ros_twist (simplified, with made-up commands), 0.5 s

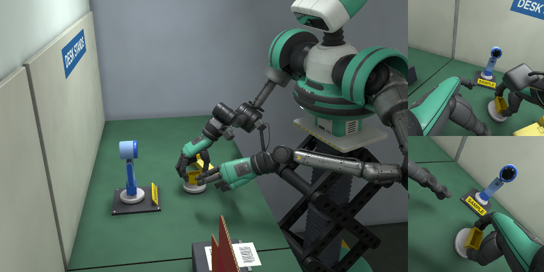R 524 -17 50, -1 0 -100, 99 -14 -1, 41, tips 15 19 124, 24 75 125, 7 76 125, -10 43 56, -22 42 51. L 498 90 98, 18 -76 -63, -98 -19 -5, 96, tips 15 11 123, 23 -105 124, 7 -105 125, -10 -40 66, -21 -39 59. Base. Camera 916 1002 666, -35 -85 -40, -92 39 -1

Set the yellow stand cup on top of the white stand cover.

right_twist: {linear: {x: 0.000, y: -0.001, z: -0.001}, angular: {x: -0.01, y: -0.01, z: -0.90}}
right_gripper: {position: 0.026}
right_thumb: {thumb_x: 0.000, thumb_y: 0.000, thumb_z: 0.000}
right_index: {index_x: 0.000, index_y: 0.000, index_z: 0.000}
right_middle: {middle_x: 0.000, middle_y: 0.000, middle_z: 0.000}
right_ring: {ring_x: 0.000, ring_y: 0.000, ring_z: 0.000}
right_little: {little_x: 0.000, little_y: 0.000, little_z: 0.000}
left_twist: {linear: {x: 0.000, y: 0.000, z: 0.000}, angular: {x: 0.00, y: 0.00, z: 0.00}}
left_gripper: {position: 0.096}
left_thumb: {thumb_x: 0.000, thumb_y: 0.000, thumb_z: 0.000}
left_index: {index_x: 0.000, index_y: 0.000, index_z: 0.000}
left_middle: {middle_x: 0.000, middle_y: 0.000, middle_z: 0.000}
left_ring: {ring_x: 0.000, ring_y: 0.000, ring_z: 0.000}
left_little: {little_x: 0.000, little_y: 0.000, little_z: 0.000}
cmd_vel: {linear: {x: 0.000, y: 0.000}, angular: {z: 0.000}}
